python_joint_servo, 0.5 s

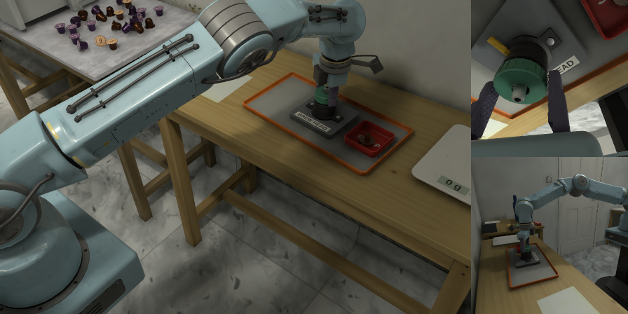R joints 21 70 27 49 -50 78 -166, 745 -133 80, 0 1 -100, -57 -82 -1, 60. Torso joints 480. Base. Camera -9 -534 698, 53 50 -68, 65 -76 -6
arm.servo_j([0.363, 1.230, 0.476, 0.848, -0.865, 1.357, -2.896])
arm.gripper.move(0.060)
torso.move(0.480)
base.move(0.000, 0.000, 0.000)

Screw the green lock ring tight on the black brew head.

arm.servo_j([0.355, 1.237, 0.474, 0.830, -0.866, 1.367, -2.900])
arm.gripper.move(0.046)
